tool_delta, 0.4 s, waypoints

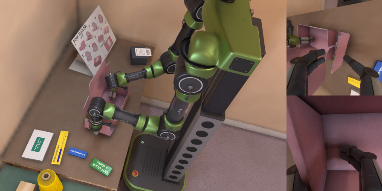R 4 1355 1025, 0 100 3, -23 3 -97, 47, tips 0 -42 145, 12 24 144, -12 22 144. L -56 1220 728, 12 85 51, -19 52 -83, 45, tips 0 32 145, 12 -31 146, -12 -31 146. Base. Camera 1372, 11 79 61, 99 -14 0

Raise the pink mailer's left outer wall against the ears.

R502502510501501500508t500502500i500509503m500509503 L500515502462499500501t500500500i500499500m500500500 B500500500
